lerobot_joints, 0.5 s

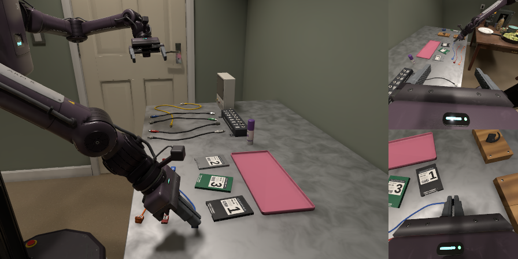R joints 63 84 -101 92 -13 -20 -72, 514 -532 35, 62 -20 -76, -32 -95 -1, 5. L joints 68 54 -61 90 -60 40 -136, 537 97 300, -1 -91 -42, -100 2 -2, 110. Torso joints 760. Camera 378 -972 432, 28 88 -38, 95 -31 -1
{"right_j1.pos": 62.6, "right_j2.pos": 83.8, "right_j3.pos": -101.4, "right_j4.pos": 92.2, "right_j5.pos": -12.7, "right_j6.pos": -19.5, "right_j7.pos": -72.3, "right_grip.pos": 4, "left_j1.pos": 68.0, "left_j2.pos": 53.6, "left_j3.pos": -61.0, "left_j4.pos": 89.9, "left_j5.pos": -59.8, "left_j6.pos": 40.0, "left_j7.pos": -136.5, "left_grip.pos": 100, "t1.pos": 759.7}

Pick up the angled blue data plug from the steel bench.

{"right_j1.pos": 68.6, "right_j2.pos": 94.4, "right_j3.pos": -92.8, "right_j4.pos": 101.4, "right_j5.pos": -25.2, "right_j6.pos": -5.5, "right_j7.pos": -67.2, "right_grip.pos": 0, "left_j1.pos": 58.6, "left_j2.pos": 45.5, "left_j3.pos": -59.3, "left_j4.pos": 94.0, "left_j5.pos": -47.6, "left_j6.pos": 31.3, "left_j7.pos": -130.6, "left_grip.pos": 64, "t1.pos": 759.6}
